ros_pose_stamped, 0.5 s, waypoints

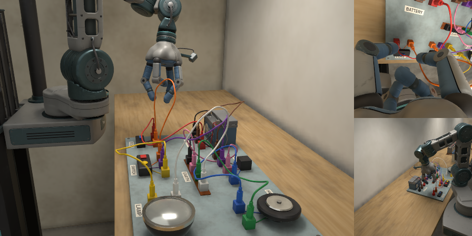R 354 -126 1013, -15 -33 -93, -50 -79 36, 9, tips 0 -51 157, 22 0 157, 0 -23 109, -22 0 158. Base. Camera 250 -1026 1247, 16 93 -32, 99 -17 1
pose: {position: {x: 0.3544, y: -0.1256, z: 1.0127}, orientation: {x: 0.944, y: -0.273, z: -0.030, w: 0.181}}
gripper: {position: 0.0092}
thumb: {thumb_x: 0.0000, thumb_y: -0.0512, thumb_z: 0.1574}
index: {index_x: 0.0219, index_y: 0.0000, index_z: 0.1573}
middle: {middle_x: 0.0000, middle_y: -0.0230, middle_z: 0.1093}
ring: {ring_x: -0.0222, ring_y: 0.0000, ring_z: 0.1578}
base: {forward: 0.0000, left: 0.0000, turn_left: 0.000}

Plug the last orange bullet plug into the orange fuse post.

pose: {position: {x: 0.3499, y: -0.1207, z: 1.1382}, orientation: {x: 0.957, y: -0.276, z: 0.075, w: 0.048}}
thumb: {thumb_x: 0.0000, thumb_y: -0.0514, thumb_z: 0.1574}
index: {index_x: 0.0218, index_y: 0.0000, index_z: 0.1574}
middle: {middle_x: 0.0000, middle_y: -0.0232, middle_z: 0.1098}
ring: {ring_x: -0.0229, ring_y: 0.0000, ring_z: 0.1573}
base: {forward: 0.0000, left: 0.0000, turn_left: 0.001}
